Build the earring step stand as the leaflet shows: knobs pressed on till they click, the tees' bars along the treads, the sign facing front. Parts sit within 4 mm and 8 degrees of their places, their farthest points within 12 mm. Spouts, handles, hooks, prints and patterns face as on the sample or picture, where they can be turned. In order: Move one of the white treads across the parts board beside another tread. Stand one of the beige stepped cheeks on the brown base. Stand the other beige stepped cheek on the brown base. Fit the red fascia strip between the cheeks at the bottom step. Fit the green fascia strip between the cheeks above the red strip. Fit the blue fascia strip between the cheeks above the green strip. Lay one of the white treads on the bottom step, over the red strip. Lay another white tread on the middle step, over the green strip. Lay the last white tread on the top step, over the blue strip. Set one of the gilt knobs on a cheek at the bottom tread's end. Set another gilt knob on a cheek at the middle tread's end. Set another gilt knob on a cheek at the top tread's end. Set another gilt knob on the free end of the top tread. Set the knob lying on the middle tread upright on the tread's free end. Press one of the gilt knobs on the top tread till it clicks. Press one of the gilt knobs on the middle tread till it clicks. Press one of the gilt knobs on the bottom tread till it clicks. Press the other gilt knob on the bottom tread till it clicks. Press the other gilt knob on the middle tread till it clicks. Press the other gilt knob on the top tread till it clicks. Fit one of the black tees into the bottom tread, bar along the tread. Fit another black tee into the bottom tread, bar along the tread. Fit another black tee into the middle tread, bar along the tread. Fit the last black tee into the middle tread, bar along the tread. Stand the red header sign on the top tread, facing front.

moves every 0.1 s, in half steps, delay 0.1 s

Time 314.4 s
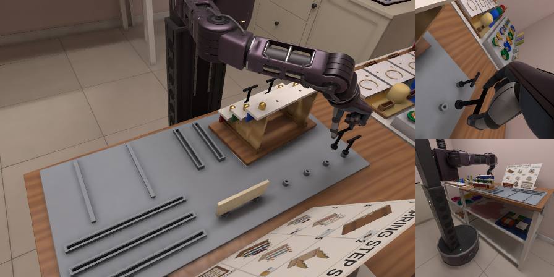C546 R593611379514597480587498550031t513508604i512568605m505537554r492534549l482534544e510570404

R443412535500496500500e432454492
R432420540500496500500e422458495
R421434547500496500500e413464499
R416444550502496500500
R410456554502494501500
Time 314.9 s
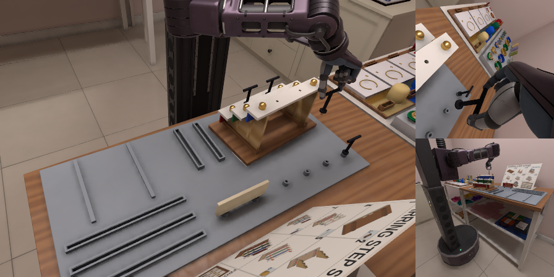C546 R577589388515597480585498553032t513508604i512568605m505538553r492535547l482535543e491558402

R407468555
R407488557500494500500
R407508557500494500500e403510523
R427540545502494501500
R448566532
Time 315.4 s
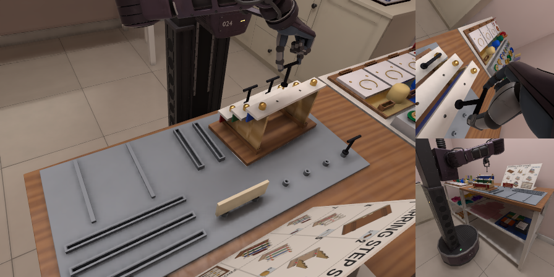C546 R553583402516597480582498557032t513508604i512568605m505538553r492535547l482535543e466557406

R475568517502496501500
R491552506
R501526504
R502508501
R500500502
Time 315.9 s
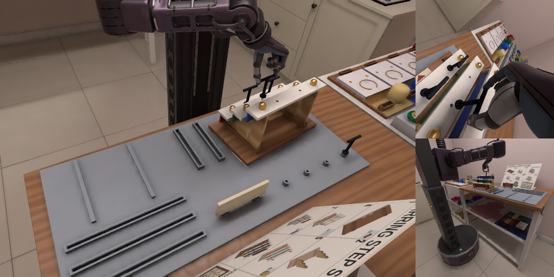C546 R546596406516597482581498559032t513508604i512568605m505538553r492535547l482535543e457564408

hold
R500500502t500519498i502481497r500501499
R501506504498500500500t501522497i503478496
R499512504497500503500
R499512504
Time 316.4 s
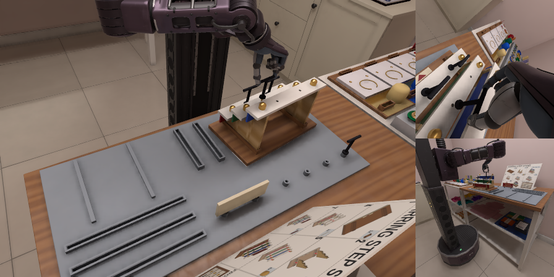C546 R546597406516597481581499559032t512509605i513567605m505538553r492536547l482535543e457564408

R501512504
R502514501500500502500
R502516500502500501500
hold
R500506502
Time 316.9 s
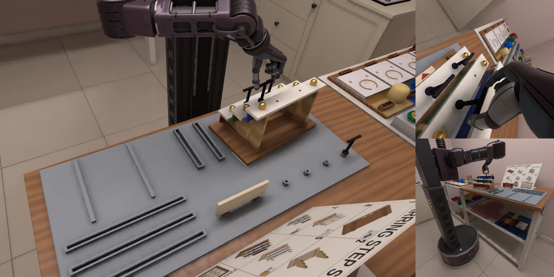C546 R546601406514597481581499559032t512509605i514567606m505538553r492536547l482535543e457565408

hold
hold
Rt502517498i501483497
Rt501506500i500494500
Rt500499500i500501500
Rt500497500i500503500
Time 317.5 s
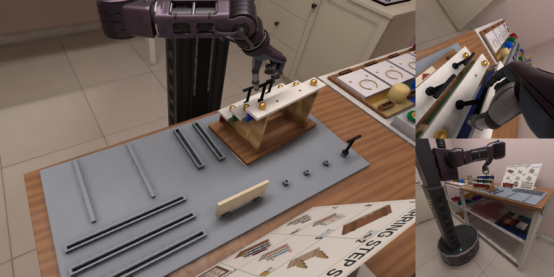C546 R545601406514597481581499559033t512508605i513568606m505538553r492536547l482535543e457565408

Rt500495500i501505500
R502500501t500493500i500508500m500499504r500499503l500500502
Rt500496500i499506500m500498506l500499503
Rt501499500m500499506r500498506l501498505
Rm500500505l500499503
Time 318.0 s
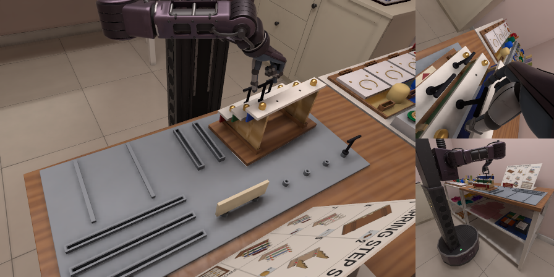C546 R546601406514597482581499559043t512501605i513577606m505536557r492535550l482534545e458565408

Rm500500504r500500503l500500503
Rr500500502
Rr500500502
Rl501500501
R497504503503498503500r500500501
R493508504508496506500
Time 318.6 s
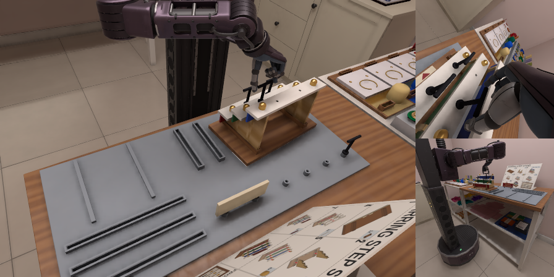C546 R545601406514597482581499559042t513502605i513577606m505536562r492534555l482533549e458565408

R488512503511494510500
R488514503513494511500
R489514505511494510500
R491512504508496508500
R495514503505498505500
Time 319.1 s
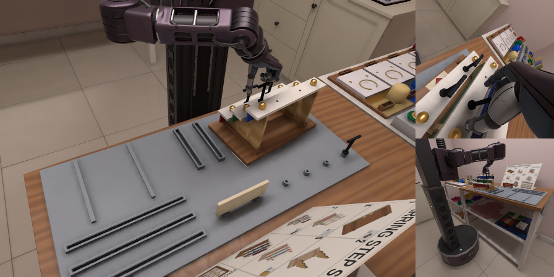C546 R542605407507599492578500563042t513502605i513577606m505536562r492534555l482533549e459567407

R499516502e500502500
R500520502e498504500
R500524502e498506500
R500524502
R498526500
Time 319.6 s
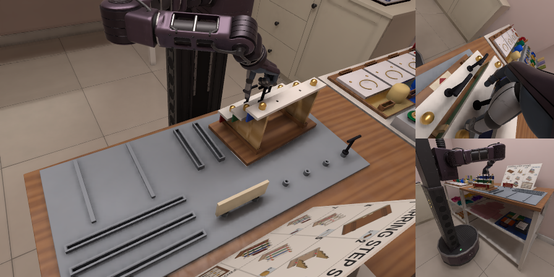C546 R542608407507600493577499563042t513502605i513577606m505536562r492534555l482533549e459568407

R500526498m500501501
hold
Rr499500502
Rm500501502
R500522498
R500502498r499499502
R500482500m500500502
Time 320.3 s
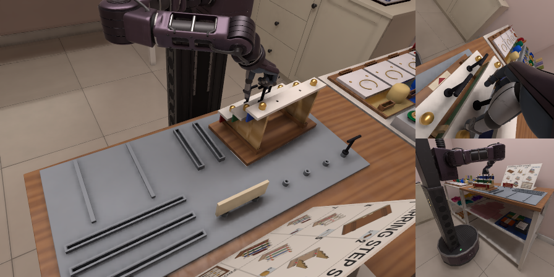C546 R542608407508599493578498563042t513502605i513577606m505537562r492534555l482533549e458568408

R504464499
R504450501498502500500r500500499
R513432501496504499500m500500499
R526420498495504497500e522460497
R553430489495506495500
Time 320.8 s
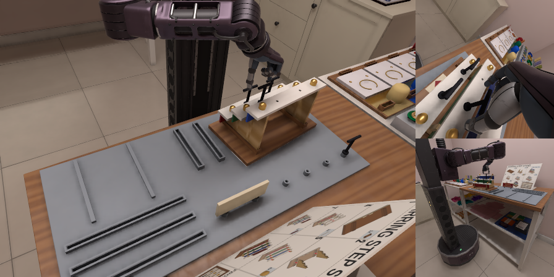C546 R542598407506599492578500562042t513502605i513577606m505537563r491533556l482533550e460564407

R578450480492508494500
R593482475492506494500
R597506475492506494500
R595528476492506494500
R595538476492506494500e578510491
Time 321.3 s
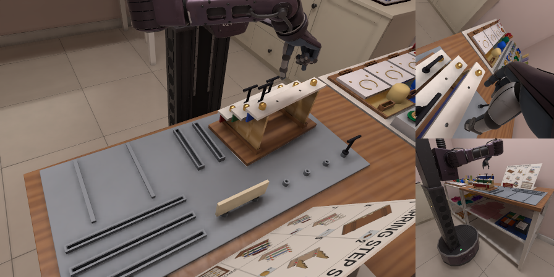C546 R562588401510598486582500558042t513502605i513577606m505537563r491533556l482533549e477558403

R593546475495506495500e577514495
R589548477495506495500e580516498
R589552477493506496500
R587554478492506494500
R585558478492506494500
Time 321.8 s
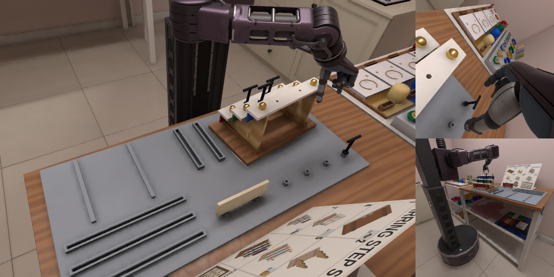C546 R587600394513597481584499554042t513502605i513577606m505537563r491533556l482533549e498562402

R583562479492506494500
R578566480495504495500
R570570482495504495500
R548570488
R527564493495502497500
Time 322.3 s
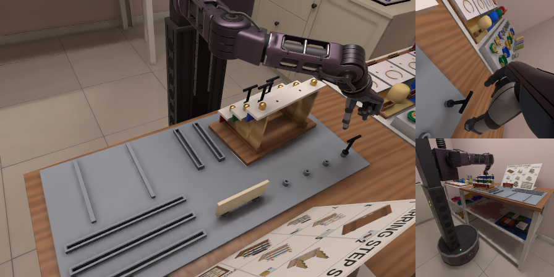C546 R608616388516596476587498550042t513502605i513577606m505537563r491533556l482533549e520573407

R510552498
R502540501e507520504
R500522502e502506501
hold
hold
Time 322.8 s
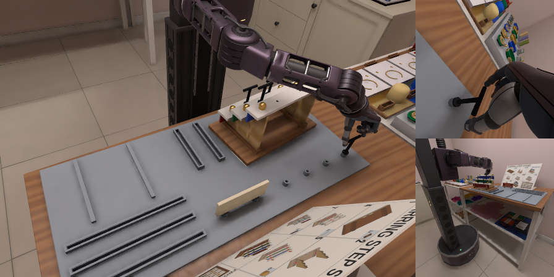C546 R611628387517595474587498549042t513502605i513577606m505537562r491533556l482533549e524579410

hold
R501496504t500504500i500496500
R501496506
Rt500504500
Rt500503500i500496500
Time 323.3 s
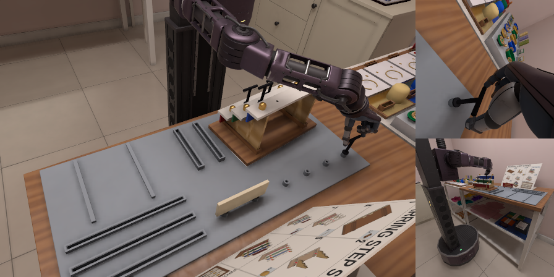C546 R611628387517595474587498549038t513505605i513574606m505537562r491533556l482533549e524579410

Rt500503500
Rt500503500i500496500
Rt500503500i500496500
Rt500501500i500499500
Rt500507500i500494500m500500499r500501498
Rt501513499i501488499m500500497r501500497l500500498
R499494502t501515498i501486498
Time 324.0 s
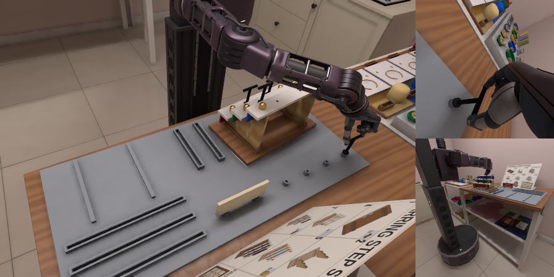C546 R611628387517595474587498549032t513509605i512570606m505537562r491534555l482533549e524579410

R500490502t501516498i502484498m500500497r500500497
R500484502m500500497l501500498
R501478504r500500498
R499466504i501484498m500500497r500500498l500500498
R497452505
